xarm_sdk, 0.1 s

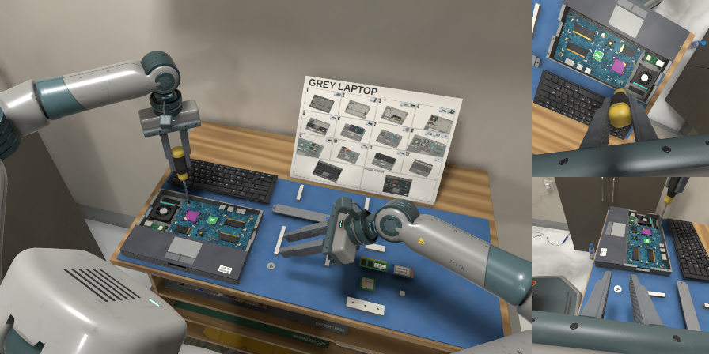R 467 -183 940, 15 78 -61, 98 -19 -1, 32. L 655 101 995, 0 0 -100, -40 92 0, 29. Base. Camera -56 -180 1696, 69 6 -72, 8 -100 0
right.set_servo_cartesian([467.2, -183.3, 940.0, -179.3, -52.3, 78.3])
right.set_gripper_position(212)
left.set_servo_cartesian([654.6, 100.8, 994.9, -179.9, -0.1, -156.6])
left.set_gripper_position(190)
base.move(0.0, 0.0, 0.0)

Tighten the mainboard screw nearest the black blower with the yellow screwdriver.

right.set_servo_cartesian([467.4, -183.2, 939.9, -179.2, -52.3, 78.3])
left.set_servo_cartesian([654.4, 99.4, 993.0, -180.0, -0.2, -194.1])
left.set_gripper_position(130)
base.move(0.0, 0.1, 0.0)
